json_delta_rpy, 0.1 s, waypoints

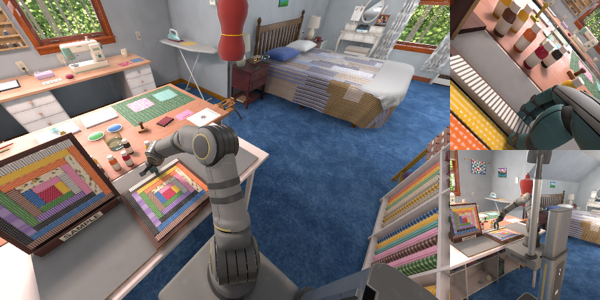R 566 -37 44, -8 0 -100, 100 0 -8, 18, tips 13 24 104, 20 54 105, 6 55 105. Base. Camera -4 99 670, 49 -52 -70, -73 -69 0

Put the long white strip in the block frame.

{"arm": {"position": {"x": -1.6, "y": 5.0, "z": -2.7}, "rotation": {"roll": 0.0, "pitch": -0.2, "yaw": -0.4}, "grip": 0.04, "thumb": {"thumb_x": 1.0, "thumb_y": 9.1, "thumb_z": -2.9}, "index": {"index_x": -0.4, "index_y": -4.9, "index_z": -1.4}, "middle": {"middle_x": -0.4, "middle_y": -3.8, "middle_z": -1.3}}, "base": {"forward": -0.1, "left": -0.2, "turn_left": 0.0}}
